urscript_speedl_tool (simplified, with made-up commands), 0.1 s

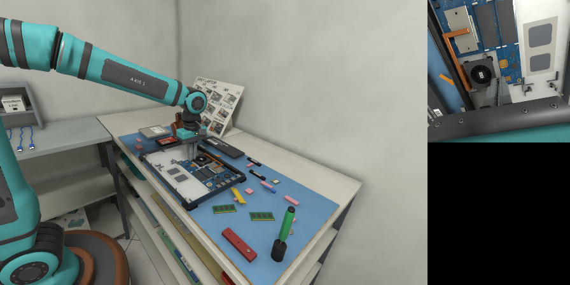R -67 386 669, 0 100 0, -75 0 -67, 5. Camera 431, 2 43 90, 100 -5 0

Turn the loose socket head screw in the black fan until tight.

speedl(in_tool([-0.004, 0.002, -0.001, -0.01, 0.00, 2.03]), a=5)
rq_move(254)
